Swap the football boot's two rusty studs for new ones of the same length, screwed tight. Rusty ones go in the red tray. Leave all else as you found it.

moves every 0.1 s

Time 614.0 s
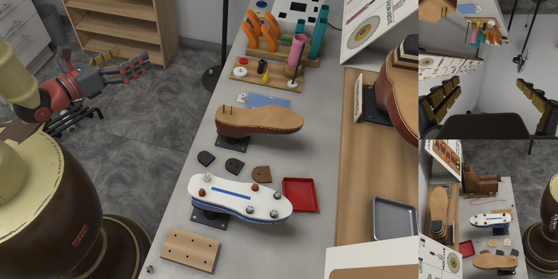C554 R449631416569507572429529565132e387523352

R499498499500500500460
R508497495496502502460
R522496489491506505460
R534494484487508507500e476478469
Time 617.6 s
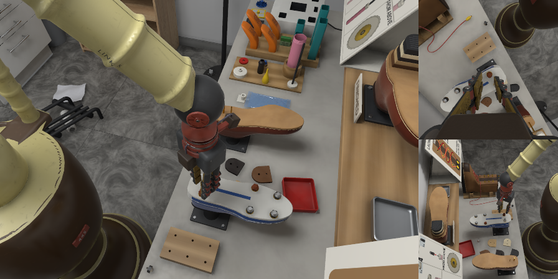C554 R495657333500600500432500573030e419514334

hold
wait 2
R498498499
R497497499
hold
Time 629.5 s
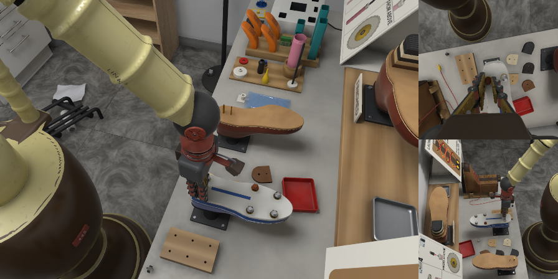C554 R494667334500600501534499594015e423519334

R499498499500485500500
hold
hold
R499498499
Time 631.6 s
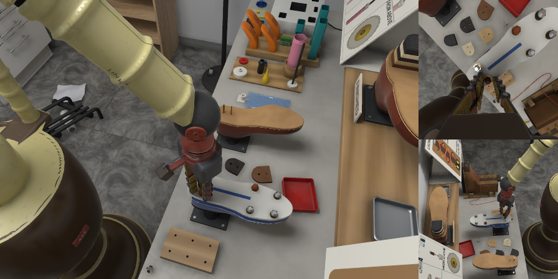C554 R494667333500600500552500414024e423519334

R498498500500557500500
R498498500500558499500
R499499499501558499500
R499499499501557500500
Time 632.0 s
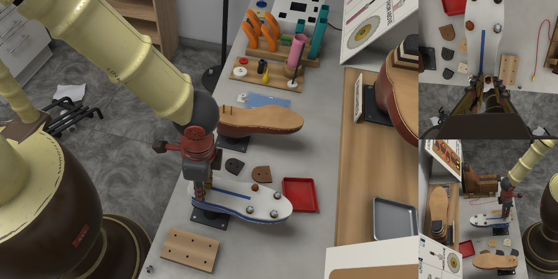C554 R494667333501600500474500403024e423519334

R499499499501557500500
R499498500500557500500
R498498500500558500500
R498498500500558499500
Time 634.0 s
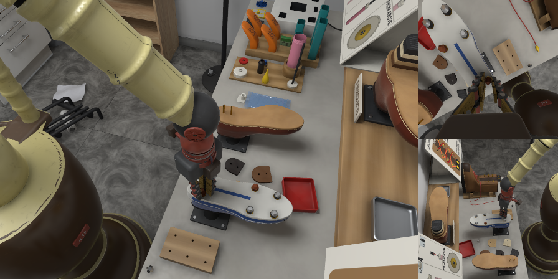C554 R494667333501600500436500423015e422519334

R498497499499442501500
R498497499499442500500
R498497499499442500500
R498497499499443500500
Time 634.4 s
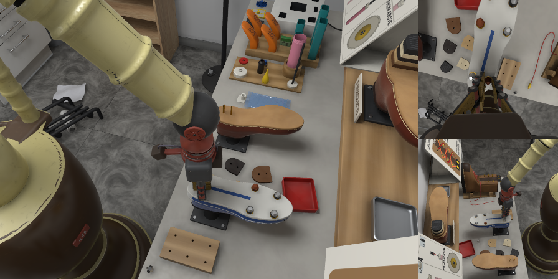C554 R494667333501600500512500401015e422519334

R498497499499443501500
R498497499499443501500
R498497499499442500500
R498497499499442500500
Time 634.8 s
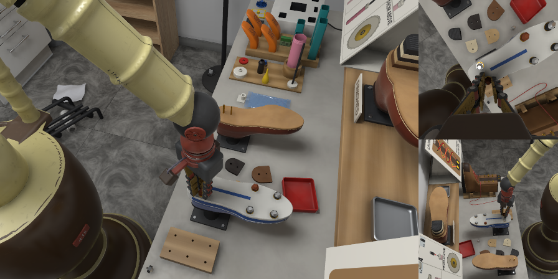C554 R494667334501600500579500439015e422519334

R498497499499442500500
R498497499499443500500
R498497499499443500500
R498497499499442500500
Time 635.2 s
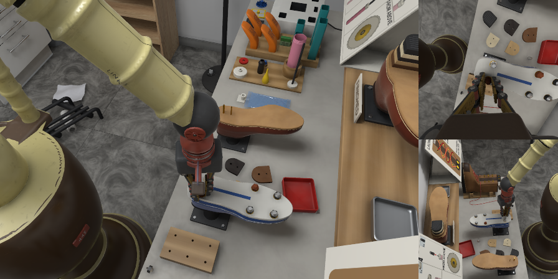C554 R494667334500600500599500514015e422519334

R498497499499442500500
R498497499499442500500
R499497499499443500500
R499497499499443500500
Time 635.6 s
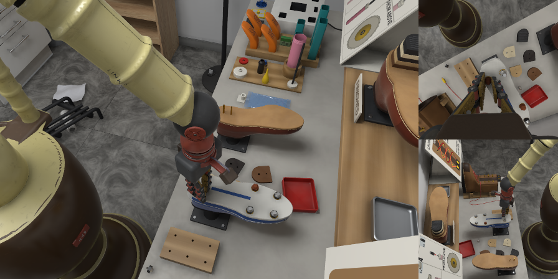C554 R494667333500600500559500581015e422519334

R499497499499446500514
R499497499499464500509
R499497499500485500500
hold
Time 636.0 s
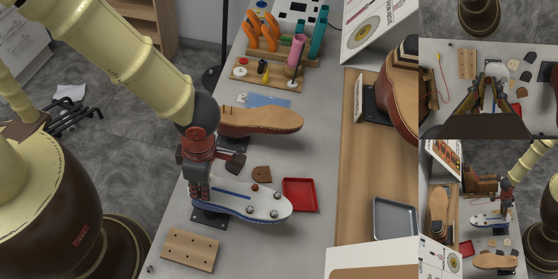C554 R494667333500600500520500598015e423519334

hold
hold
hold
hold
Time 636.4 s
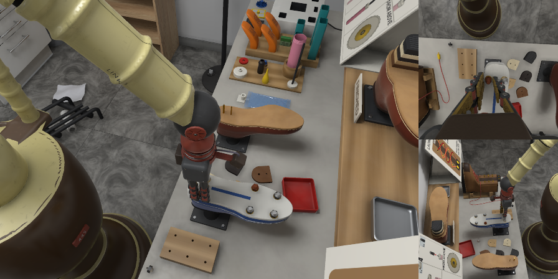C554 R494666333500600500521500598024e422519334

hold
hold
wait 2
R498498500500522500500
R498498499500545500500
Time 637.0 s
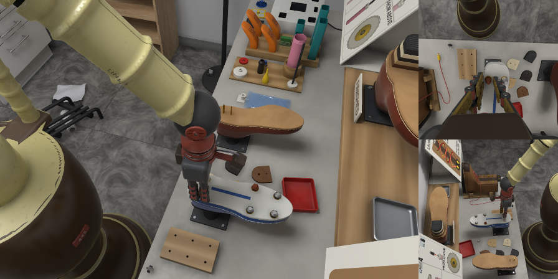C554 R494667333500600500530500596024e423519334

R498498499500557500500
R499499499500558500500
R499499500500558500500
R499499500500558499500
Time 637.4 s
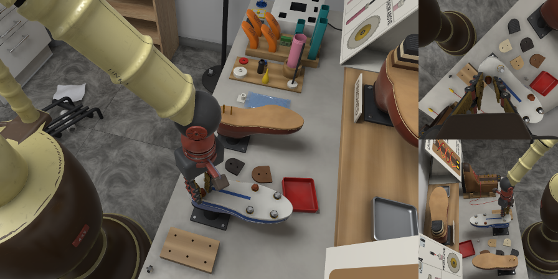C554 R494667333500600500589501545024e423520334

R498498500500558499500
R498498499501558499500
R498498499501558500500
R499498499501558500500
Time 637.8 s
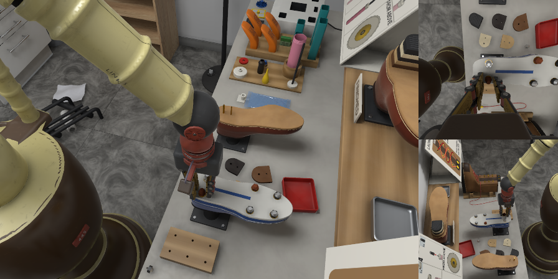C554 R494667333500600500594500467024e422519334

R499498500500558500500
R499499500500558500500
R498499500500558500500
R499498499500558500500
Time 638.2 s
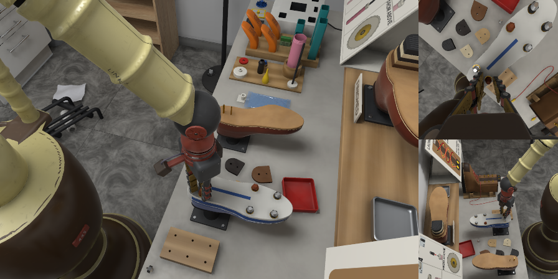C554 R494667333500600500541500409024e423520334

R499498499500558500500
R499498500501558499500
R498499500501558499500
R498498500500558500500
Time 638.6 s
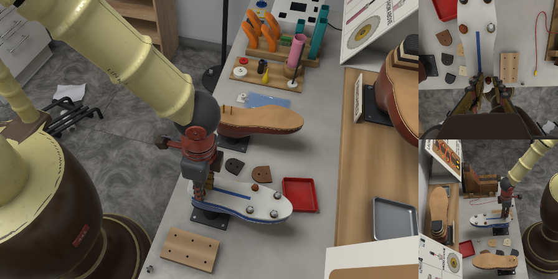C554 R494667334500600500462500407024e422519334

R498498499500558500500
R499498500500557500500
R499499499501557499500
R499498500501558499500
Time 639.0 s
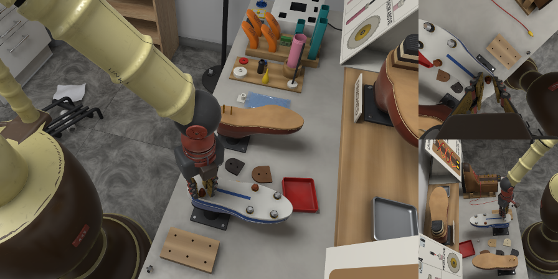C554 R494667334500600500407500463024e422520334

R498498499500558500500
R498498500500558500487
R499499500500558500500
R499499500500554499500
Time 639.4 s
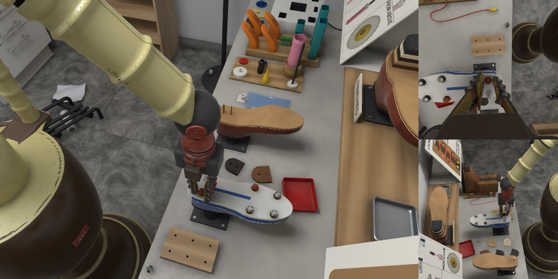C554 R494667334500600500409500542023e422520334

R499498499500536499500
R498498499500511500500
R498498499500480500500
R498498499500457500500
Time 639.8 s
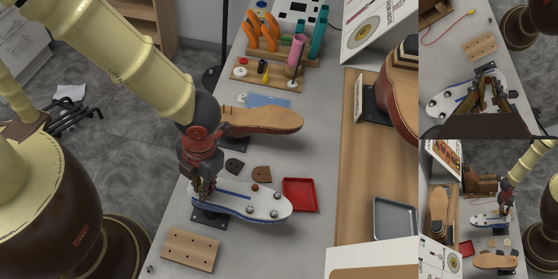C554 R494667334500600500420500560015e422520334

R498498500500444500495
R498498500500442500504
R498498500500442500500
R499497499500442500500
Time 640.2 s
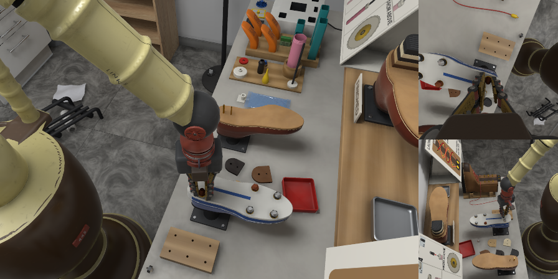C554 R494667334501600500401501485015e422520334

R499497500499442501500
R499497500499442500500
R499497500500442500500
R499497500500442500500
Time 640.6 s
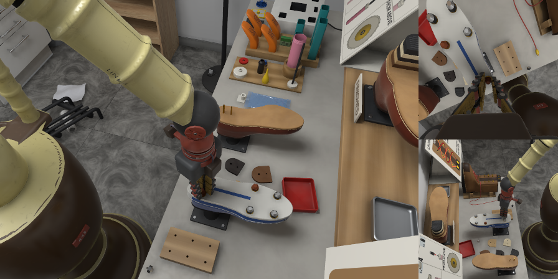C554 R494667333500600500442500418015e422520334

R499497500500442500500
R499497500500442500500
R499497500500442500500
R499497500499442500500
